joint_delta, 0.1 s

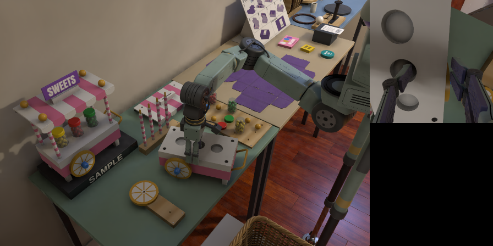R joints 18 105 -81 106 -74 94 -102, 603 283 124, 0 0 -100, -20 98 0, 64. Torso joints 601. Base. Camera 237 963 936, 38 -65 -66, -87 -49 -3

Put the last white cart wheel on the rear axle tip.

R494519515482520517515540 B500500500
